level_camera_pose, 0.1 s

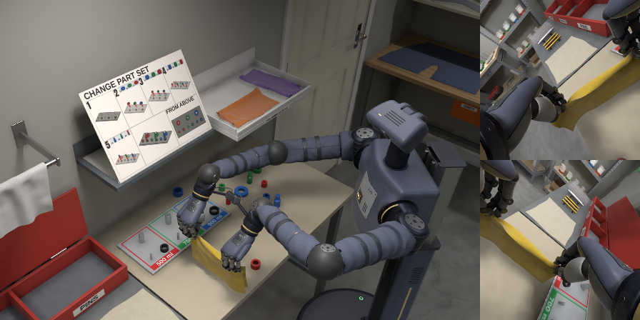R -104 1278 1205, 1 100 1, -58 1 -81, 0, tips 16 38 125, 21 50 126, 4 47 125, -12 47 122, -27 49 110. L 27 1280 1085, 1 100 1, 75 -1 66, 0, tips 15 -45 122, 22 -56 126, 5 -53 124, -13 -48 122, -27 -50 109. Base. Camera 1431, 3 62 79, 100 -4 0
R474819551501600501442501419000t500500500i500500500m500500500r500500500l500500500 L507820521501600501575499566000t500500500i500500500m500500500r500500500l500500500 B500500500

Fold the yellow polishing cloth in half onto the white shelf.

Rt505540477i497476488m501488493 Lt505468481i497523490m500510495r500499500l500499500
